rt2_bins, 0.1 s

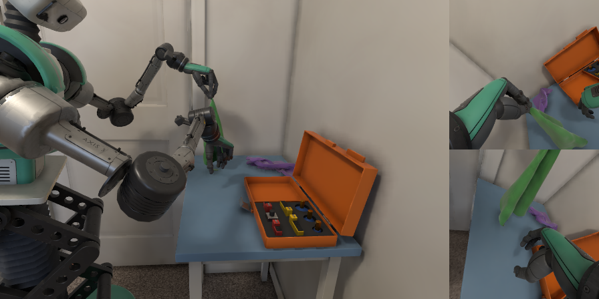R 530 27 846, 0 0 -100, 80 60 0, 45, tips 15 17 124, 24 77 125, 7 77 125, -10 41 66, -22 39 60. L 559 179 1079, 32 -11 -94, -89 29 -34, 0, tips 14 -42 125, 24 -47 124, 6 -53 127, -10 -43 56, -22 -42 50. Base. Camera 242 -723 1175, 37 87 -31, 92 -38 3

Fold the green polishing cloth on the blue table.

0 128 128 128 128 128 128 136 128 128 128 128 128 128 128 128 128 128 128 128 128 128 128 128 128 128 128 128 128 255 128 128 128 128 128 128 128 128 128 128 128 128 128 128 128 128 128 128
